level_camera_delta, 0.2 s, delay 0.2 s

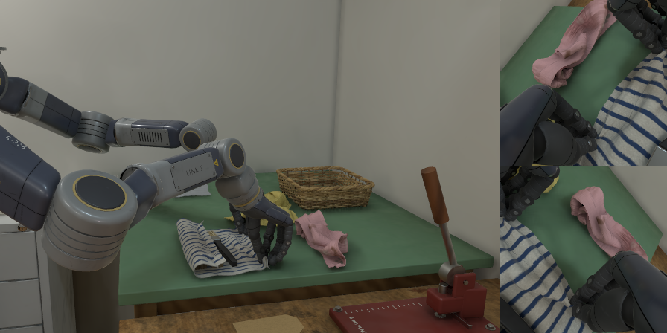R 35 370 869, -1 100 -1, 82 1 58, 0, tips 15 42 125, 22 51 126, 3 47 125, -12 46 122, -28 49 109. L -6 369 1025, -1 100 0, -99 -1 12, 0, tips 16 -41 125, 22 -52 126, 6 -46 124, -13 -47 122, -27 -49 109. Base. Camera 385, 0 21 98, 100 -2 0

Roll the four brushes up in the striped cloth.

R498492498501500498500t505538478i496476488m503489494l500500500 L496493500500500498500t504460477i496525488m499509494r500500500l500500500
